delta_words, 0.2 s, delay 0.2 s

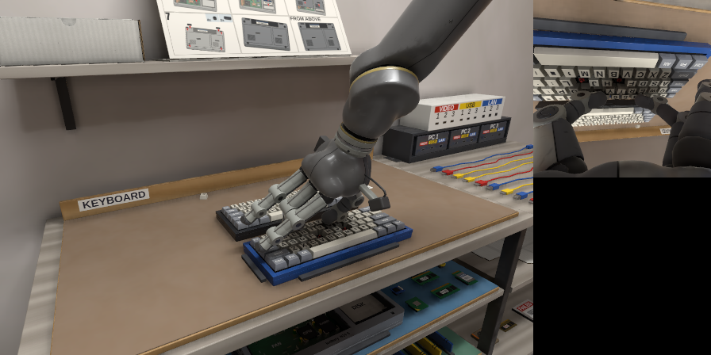R 77 297 558, -29 91 29, -85 -11 -51, 44, tips 0 -36 159, 30 122 159, 0 30 160, -30 120 161. Base. Camera 352, -1 35 94, 100 2 0

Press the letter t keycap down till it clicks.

R left 1 tipnear 10 cw 1 tipright 6 close 2t500502499i500502498m500501500r500504496 B500500500
